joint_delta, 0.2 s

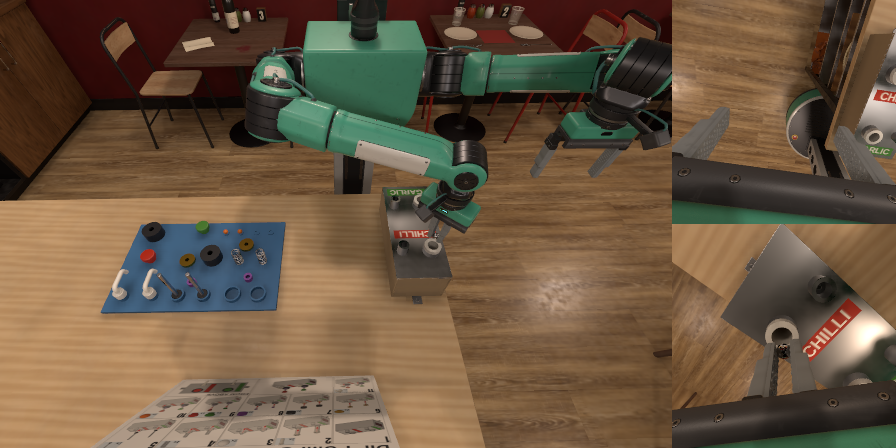R joints 108 -6 -102 74 -69 82 -63, 555 163 168, 0 -1 -100, -65 -76 1, 13. L joints 118 67 -91 104 -72 111 -139, 501 402 316, 0 0 -100, 0 -100 0, 110. Torso joints 603. Base. Camera 987 -63 758, -62 -1 -79, -1 100 -1

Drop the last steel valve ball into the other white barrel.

R494494497493495495499487 B500500500
